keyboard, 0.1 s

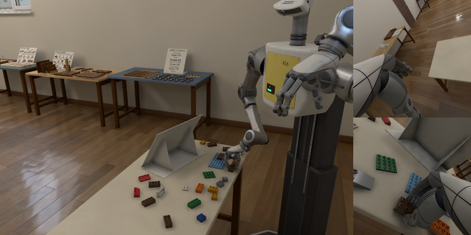R 314 892 1568, 0 100 0, -88 0 48, 28, tips 15 28 135, 26 72 136, 7 72 136, -11 44 71. L 317 250 748, 0 100 0, 95 0 32, 104, tips 9 10 133, 25 -112 135, 6 -113 135, -11 -113 131. Base. Camera 917, -1 34 94, 100 2 0

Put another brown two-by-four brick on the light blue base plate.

R> x16 thumb 1 11 -2 index -1 -5 -1 middle 0 -3 -1 ring 0 -1 -1
